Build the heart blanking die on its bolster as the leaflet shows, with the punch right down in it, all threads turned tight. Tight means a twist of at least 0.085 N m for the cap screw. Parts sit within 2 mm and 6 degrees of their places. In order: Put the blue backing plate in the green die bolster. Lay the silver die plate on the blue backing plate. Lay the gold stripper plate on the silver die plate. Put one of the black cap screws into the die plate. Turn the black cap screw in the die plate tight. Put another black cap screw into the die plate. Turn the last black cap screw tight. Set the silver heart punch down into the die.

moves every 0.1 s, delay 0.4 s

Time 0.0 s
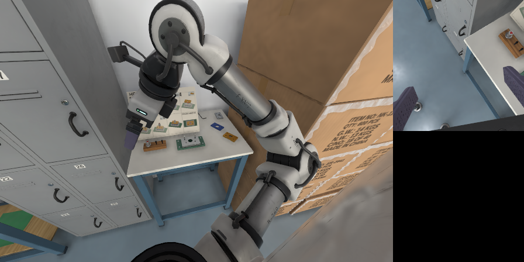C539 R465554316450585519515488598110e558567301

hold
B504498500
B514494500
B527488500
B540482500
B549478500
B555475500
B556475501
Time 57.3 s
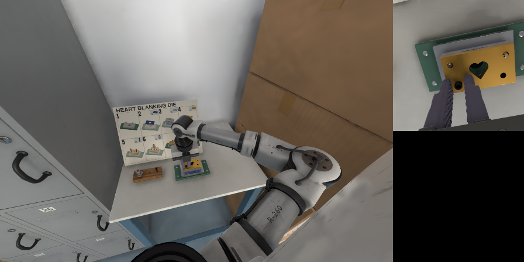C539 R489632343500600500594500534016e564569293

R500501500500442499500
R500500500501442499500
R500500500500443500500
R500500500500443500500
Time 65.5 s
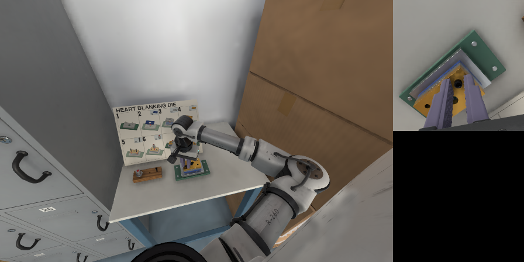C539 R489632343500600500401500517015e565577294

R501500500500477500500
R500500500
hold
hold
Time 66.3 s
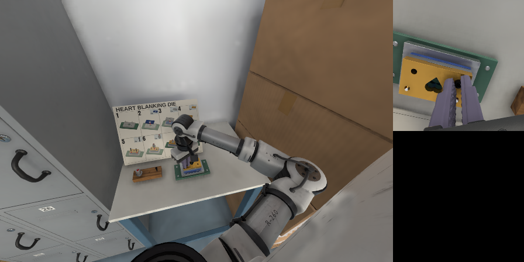C539 R489631343500600500425500434008e565580295

R501501501501532500500
R501501501500546500500
R501501501500553500500
R501501501500557501500
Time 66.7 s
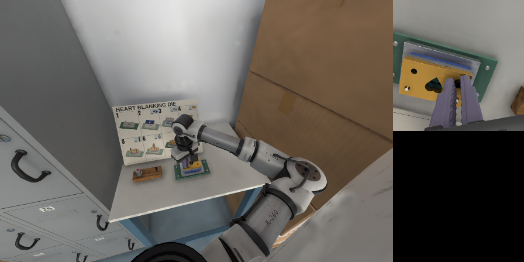C539 R489631343500600500424500435008e564580295

R501501501500559501500
R501501501500559501500
R501501501500559500500
R500501501500559500500e499497501
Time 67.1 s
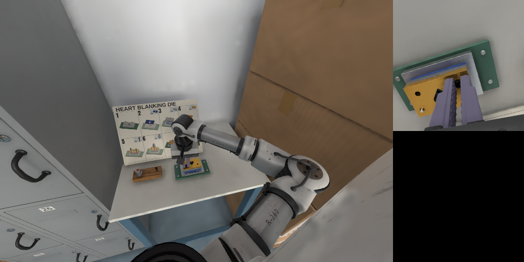C539 R489631343500600500400500496008e565578295

R500501502500559501500
R500501502500558501500
R500501502500558501500
R500501502500559501500
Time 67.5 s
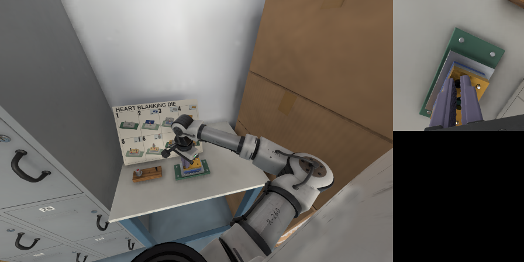C539 R489631343500600500431500572008e565574294

R500501502501559501500
R500501502501559500500
R500501502500559500500
R500501502500559501500
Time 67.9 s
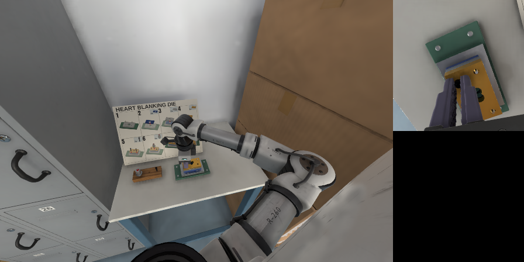C539 R489631343500600500507500600008e564572294

R500501502501558501500
R500501502501558500500
R500501502500559500500e498491500
R500501502500559501500
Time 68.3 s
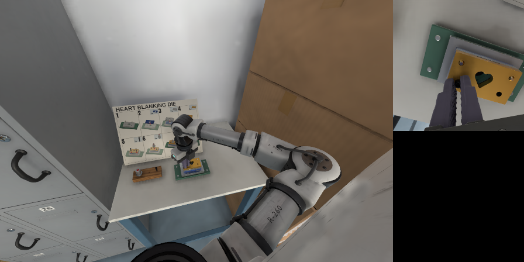C539 R489631343500600500579500561008e564568294

R500501502500559501500
R500501502500559501500
R500501502500558500500
R500501502500558500500e497488499
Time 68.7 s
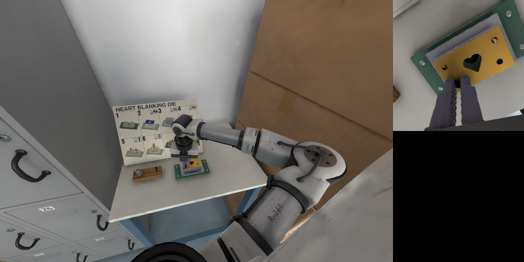C539 R489631343500600500598500483008e563564293

R500501502500557500500
R500501502500551501500
R500501502501541500510
R500501501501524500508
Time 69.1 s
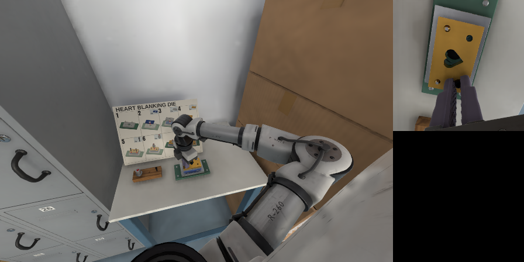C539 R489631343500600500553500415008e562559293

hold
R500501501500502500500
R500501501500501500500
hold
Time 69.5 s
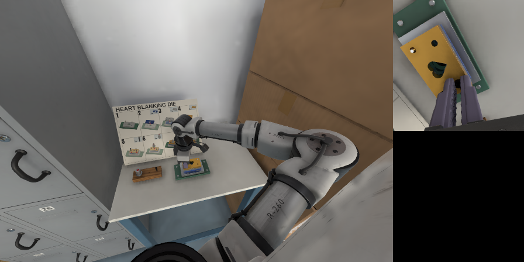C539 R489631343501600500491500400008e561554292

R500499500
hold
hold
hold
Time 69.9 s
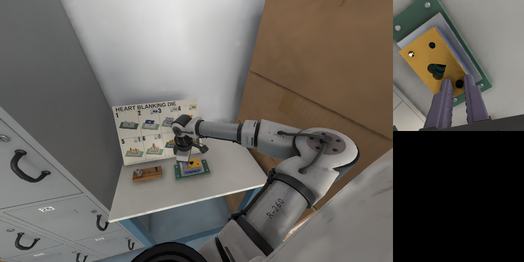C539 R489631343501600500487500401016e560553292

R500500500500485500500
R500500500500469500500
R500500500500455500500e505514501
R500500500500448500500
R500501500501444499500
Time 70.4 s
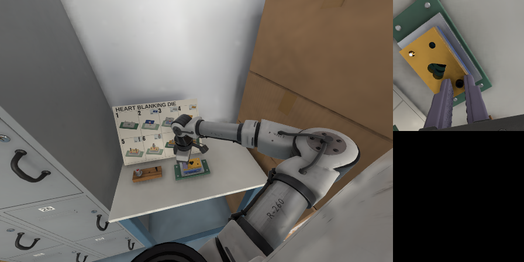C539 R489631343500600500487500401016e561553292

R500500500501443499500
R500500500500442499500
R500500500500442499500
R500500500501443500500e503515501
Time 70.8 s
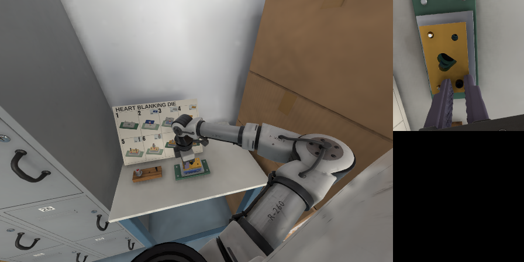C539 R489631343500600500544500410016e562558292

R500500500501443500500
R500501500500443499500
R500500500500443499500
R500500500500443499500
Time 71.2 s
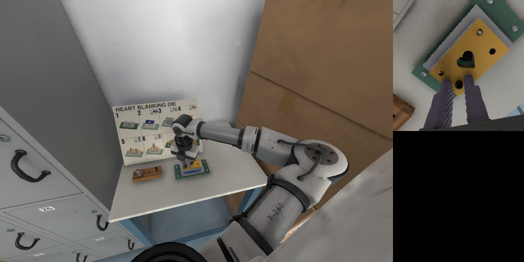C539 R489631343500600500596500473016e563563293

R500500500501443499500
R499500500501442500500
R500500500500442500500
R501500500500443499500e501511501
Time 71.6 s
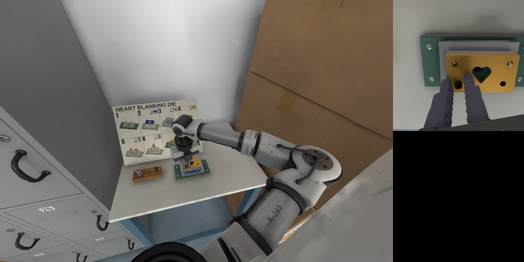C539 R489631343500600500585500553016e564568293

R500500500500443499500
R500500500500443499500
R500500500501443499500
R500500500501443499500
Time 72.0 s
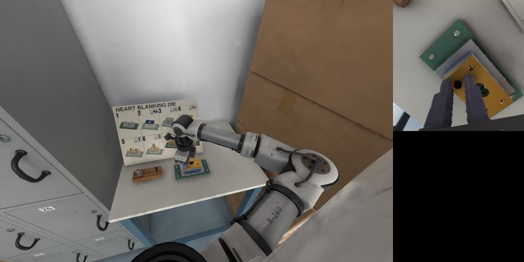C539 R489631343500600500518500598016e564571294

R500500500500442499500
R500500500500442499500
R500500500500443499500
R500500500500443499500
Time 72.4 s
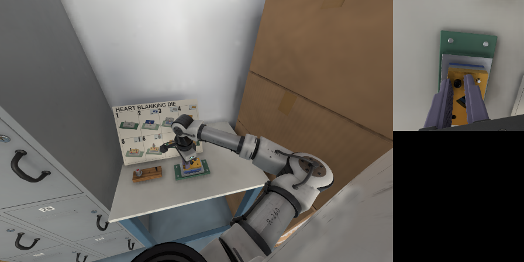C539 R489631343500600500439500580016e565575294

R500500500500444499500
R500500500500451500500
R500500500500461500484e501509500
R501500500500477500500
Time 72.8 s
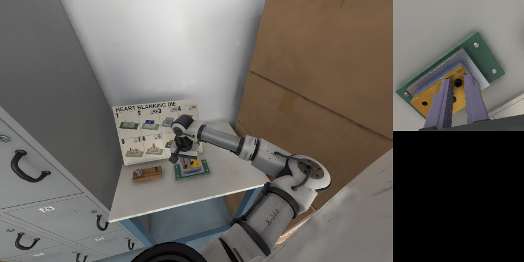C539 R489631343500600500400500508016e565577294

hold
R500501500
hold
hold
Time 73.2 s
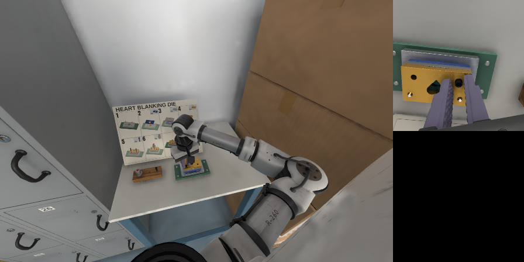C539 R489631343500600500419500441016e565580295

hold
hold
R501500501501514500500
R501500501500530500500
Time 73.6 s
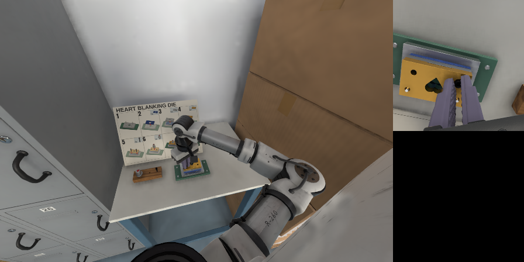C539 R489632343500600500424500435008e565581295

R501500501500543500500
R501500501500551500500
R501500501500555500500
R501500501500556501500
R500500501500556501500
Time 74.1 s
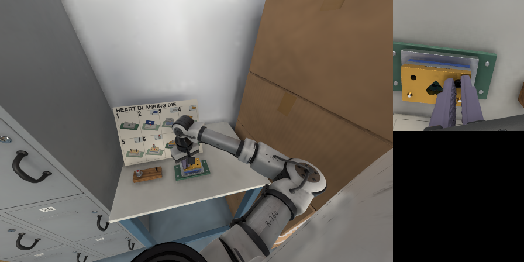C539 R489632343500600500412500452008e565581295

R500500501500556501500
R500500501500556500500
R500500501500556501500
R500500501500556501500
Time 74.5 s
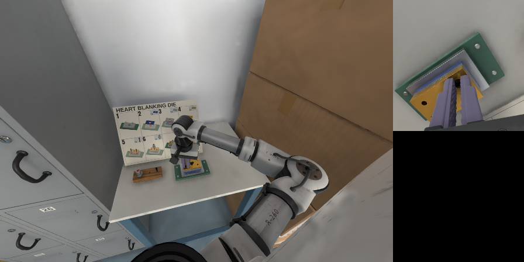C539 R489632343500600500403500525008e565578294

R500500501500556501500
R500500502500556501500
R500500502500555501500
R500500502501548500500
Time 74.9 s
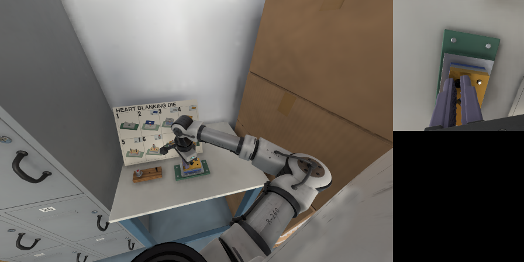C539 R489632343500600500451500587008e564575294

R500500502501540500500
R500500502501533500500e499498500
R500500502501529500500
R500500502501527500500
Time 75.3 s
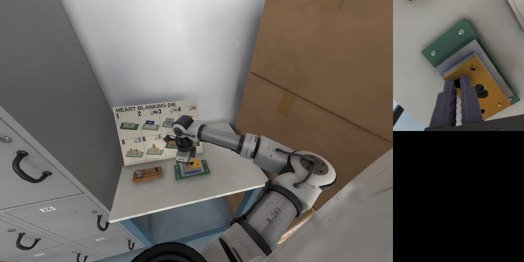C539 R489632343500600499528501596008e564572294

R500500502501526500500
R500500502500526501500
R500500502500526501500
R500500502501526500500
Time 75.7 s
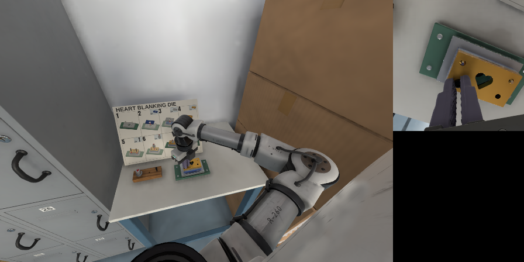C539 R489631343500600500571500570008e564570294

R500500502501526500500
R500500502501526500500
R500500502500525500500
R500500500500492500500
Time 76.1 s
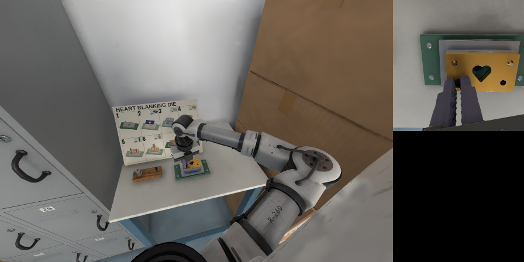C539 R489631343500600499592500540008e564568293

hold
hold
hold
hold
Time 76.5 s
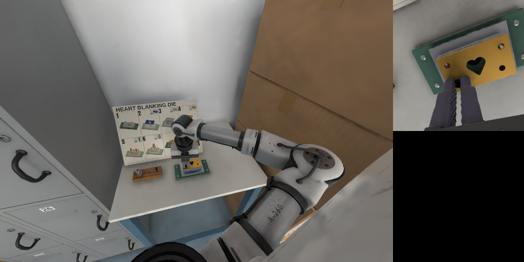C539 R489631343500600500600500505008e564566293

R500500500500508500500
R500500500500517500500
R500500501500525500500
R500500501500530501500
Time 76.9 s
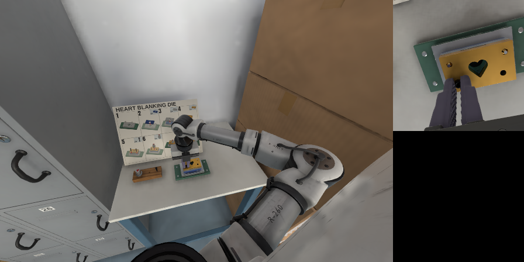C539 R489631342500600500598500520008e564566293

R500500501500533501500
R500500500500533500500
R499500500500533500500
R499500500500533501500e499497500
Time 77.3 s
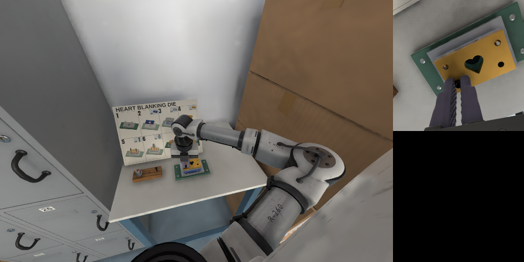C539 R489631343500600500600500494008e563565293

R499500500499533501500
R499500500499532501500
R499500500500528500500
R499500500501522500500
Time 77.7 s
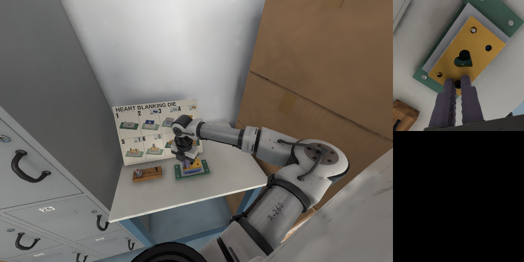C539 R489631343500600500586500449009e563562293

R499500501500512501500
R500500501500504501500
hold
hold
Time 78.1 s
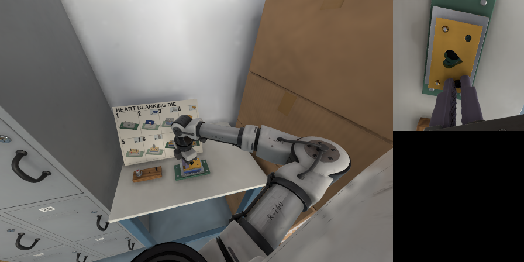C539 R489631343501600500556499417008e562560293

R500500501501499500510
hold
hold
R500500500500500500500
hold
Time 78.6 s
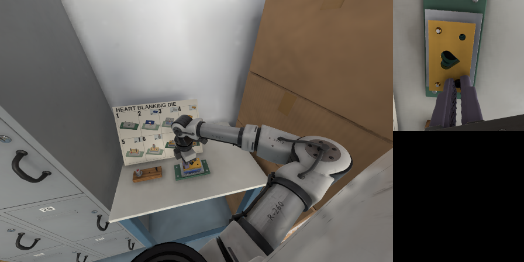C539 R489631343500600499550500413008e562559293

hold
hold
R499497500500498500500
R497494500500495500500
R491491500500486500500
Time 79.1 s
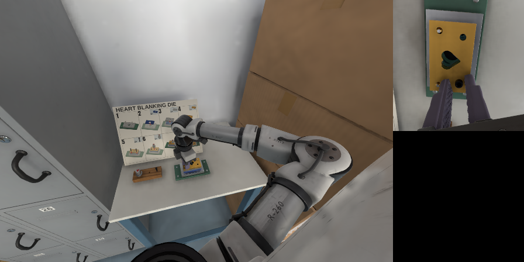C539 R489631343500600500550500413018e562559293

R485490500500477500514
R478492500500468500500
R474495500500462500500
R472497499500460500500
R472498499501460500500e483510521
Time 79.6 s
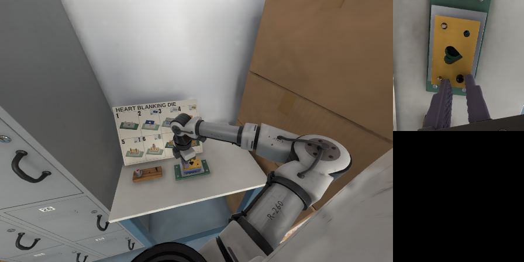C539 R487629343500600500558500419018e561559293

R472499499501459500500
R473500500500459500500
R472501500500460500500
R472502500501460500500
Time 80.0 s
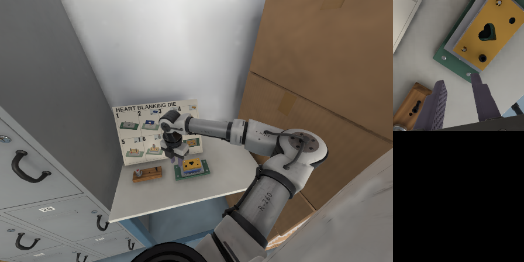C539 R477627343500600500591500458032e556560301

R474503499501461500500
R476503500501464500500
R481503500500472500500
R488503500500482500500
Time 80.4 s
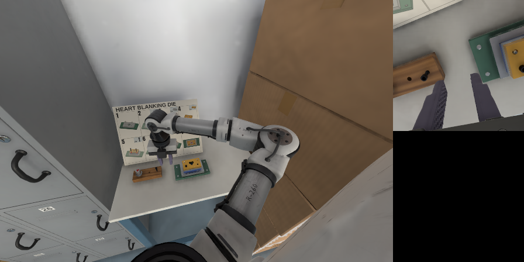C539 R465626343500600500599500516032e549564309

R495502500500491500500
hold
hold
R500502500500501500490
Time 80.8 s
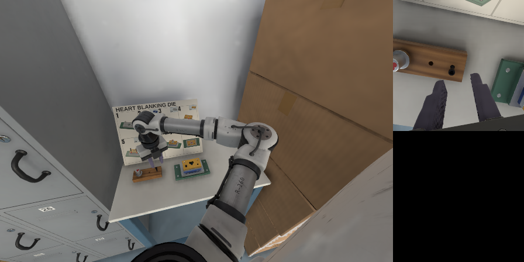C539 R455627343500600500578500562032e541566316

R499506499
R499511499
R499513500
R499513500
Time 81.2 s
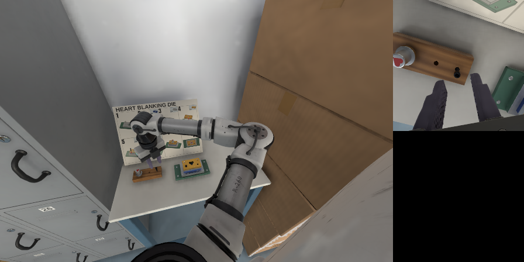C539 R454628343500600500573500569032e540567317

R499511500
R500508500
R500504500
R500502500
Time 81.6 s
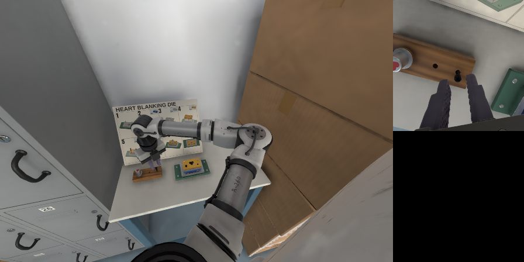C539 R454632343500600500573500568022e540569317

hold
R500500500500500500478
hold
hold
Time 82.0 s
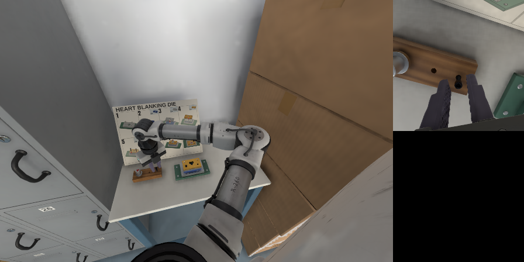C539 R454635343500600500573500568022e540570318

hold
hold
hold
hold
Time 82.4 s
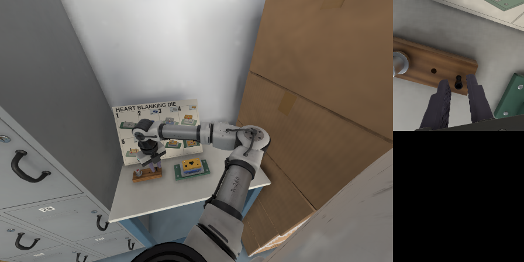C539 R454635343500600500573500568019e539570318

hold
R500497500
R500493500
R501487500500499500500
R502482499500497500500e502496498
R504479500500489500500
R508478500500480500500
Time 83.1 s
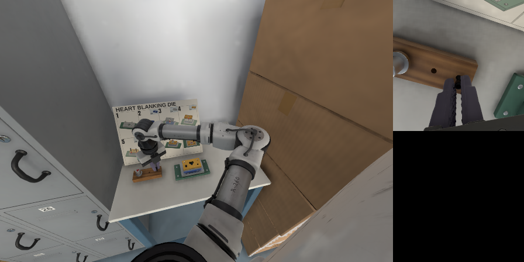C539 R454635343500600500573500568008e539570318

R514480501500469499500
R520482502501461499500
R524485502500456500500
R526488502500455500500
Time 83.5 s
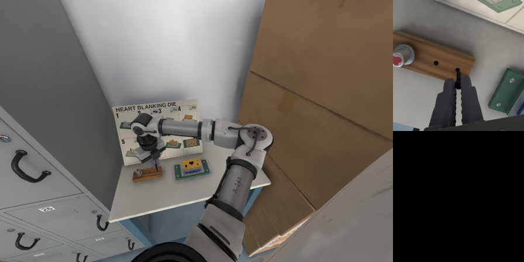C539 R454628343500600500568500573008e540568317

R527491502500455499500
R527493502501455499500
R528495502501455499500
R528496503500455499500
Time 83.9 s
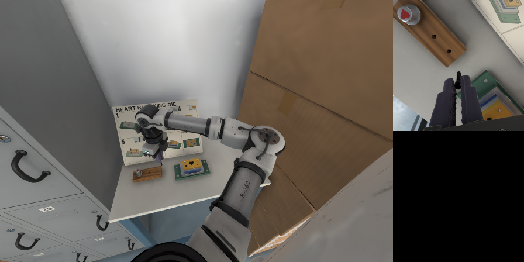C539 R462620343500600500522500598008e546568312

R529497503500455499500e517496481
R528499503500455499500e518496480
R529500502500455499500e516504482
R528501502500455499500e516502481
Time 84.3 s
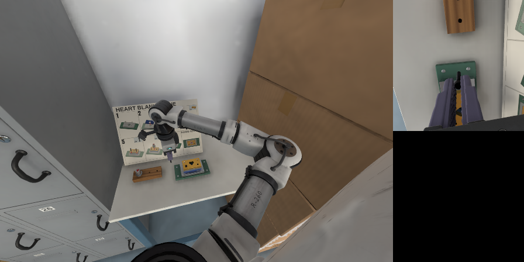C539 R473617344500600501458499591008e554571306

R528503503500455499500e516496479
R528504502501455499500e513500481
R527506502501456499500
R524507502500460499500
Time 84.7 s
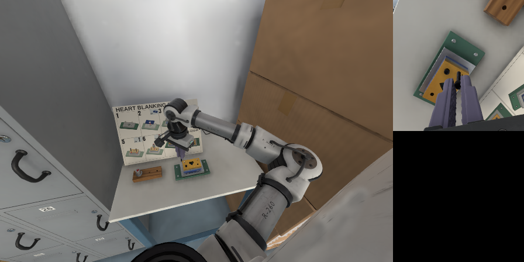C539 R485616345500600500411500546008e561572298

R518507502500469499500
R512505501500480500500
R505503500500490500500
hold
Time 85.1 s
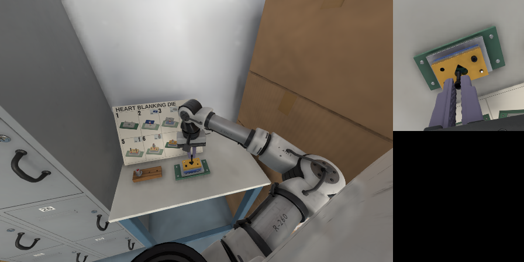C539 R497618345500600501401500483008e567573290

R500500500
hold
R500500500500500500500
R500502500
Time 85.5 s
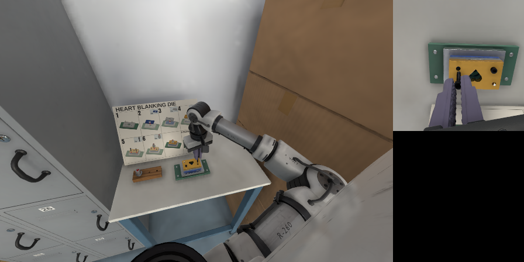C539 R503620346500600500412500453008e569577287

R500503500
R500504499
R500505499
R500506500
R500506500
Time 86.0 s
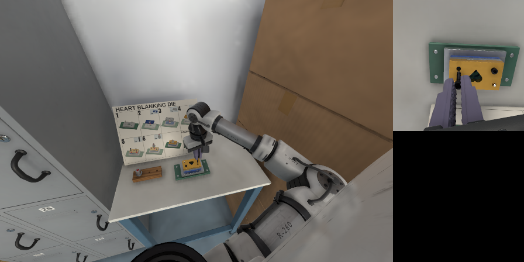C539 R503620346500600500412500452008e569577287

R500505500
R500505500
R500505500
R500506500
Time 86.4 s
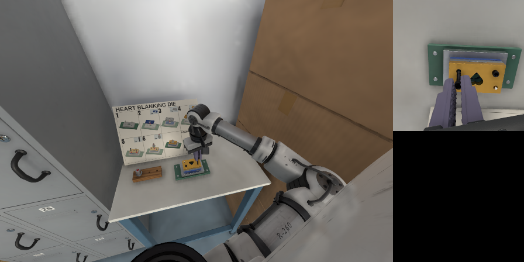C539 R503622345500600500412500452008e569578287

R500506500
R500505500
R500505500
R500505500
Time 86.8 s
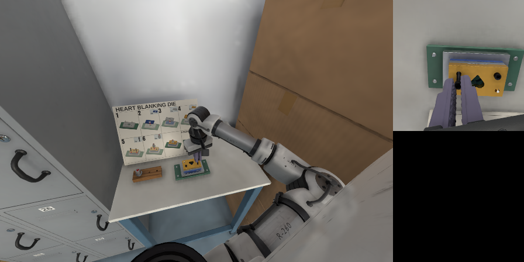C539 R503625345500600500412500452008e570579287

R500505500
R500505500
R500506500
R500506500
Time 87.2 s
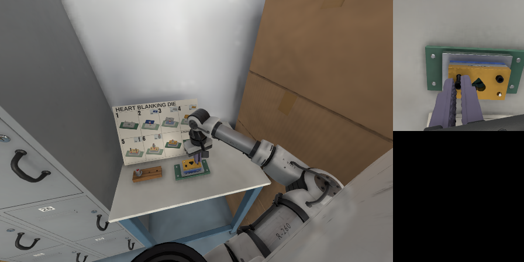C539 R503627345500600500412500452008e570580286

R500505500
R500504500
hold
hold
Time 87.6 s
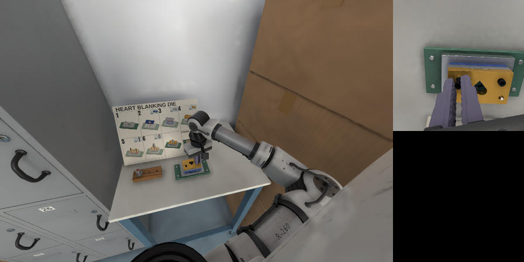C539 R503629345500600500412500452008e570581286

R500501500500515500500
R500501500500531500500
R500501500499544500500
R500501500499552500500
